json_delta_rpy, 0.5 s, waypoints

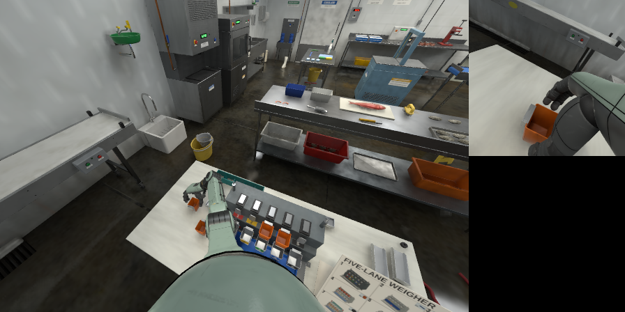R 606 286 70, -24 9 -97, 32 95 0, 78, tips 19 8 149, 31 105 150, 8 105 150, -13 49 80. Base. Head 3 45. Camera 111 4 995, 71 3 -71, 5 -100 0

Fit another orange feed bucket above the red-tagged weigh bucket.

{"arm": {"position": {"x": -0.9, "y": 0.3, "z": -0.3}, "rotation": {"roll": 0.0, "pitch": 0.4, "yaw": 0.5}, "grip": 0.44, "thumb": {"thumb_x": 0.1, "thumb_y": 15.3, "thumb_z": 0.0}, "index": {"index_x": 0.0, "index_y": -15.5, "index_z": 0.0}, "middle": {"middle_x": 0.0, "middle_y": -15.8, "middle_z": 0.1}, "ring": {"ring_x": 0.1, "ring_y": -0.3, "ring_z": -0.3}}, "base": {"forward": 0.1, "left": 0.0, "turn_left": 0.0}, "head": {"pan": -0.1, "tilt": 0.0}}
